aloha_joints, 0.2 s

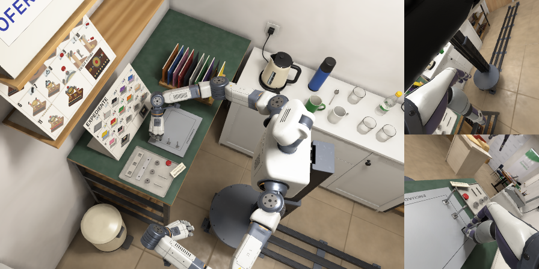R joints 62 28 -67 54 107 -77 -89, 605 -152 49, 0 8 -100, -22 97 8, 0, tips 15 37 124, 16 54 126, 7 43 69, -10 41 61, -22 40 55. L joints 68 71 -66 97 117 -111 -113, 398 379 212, 0 0 -100, 82 57 0, 96, tips 15 12 123, 21 -106 124, 4 -106 125, -13 -107 122, -28 -104 102. Torso joints 778. Camera 398 645 1703, -1 -46 -89, -98 -17 10
[1.186, 1.233, -1.150, 1.692, 2.039, -1.944, -1.976, 1.00, 0.015, 0.012, 0.123, 0.021, -0.106, 0.124, 0.004, -0.106, 0.125, -0.013, -0.107, 0.122, -0.028, -0.104, 0.102, 1.076, 0.494, -1.175, 0.945, 1.867, -1.342, -1.545, 0.00, 0.015, 0.037, 0.124, 0.016, 0.054, 0.126, 0.007, 0.043, 0.069, -0.010, 0.041, 0.061, -0.022, 0.040, 0.055, 0.778]

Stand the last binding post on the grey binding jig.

[1.186, 1.233, -1.150, 1.691, 2.038, -1.944, -1.977, 1.00, 0.015, 0.012, 0.123, 0.021, -0.106, 0.124, 0.004, -0.106, 0.125, -0.013, -0.107, 0.122, -0.028, -0.104, 0.102, 1.058, 0.504, -1.152, 0.946, 1.891, -1.331, -1.549, 0.00, 0.016, 0.043, 0.123, 0.017, 0.047, 0.124, 0.007, 0.043, 0.070, -0.010, 0.041, 0.061, -0.021, 0.040, 0.055, 0.778]
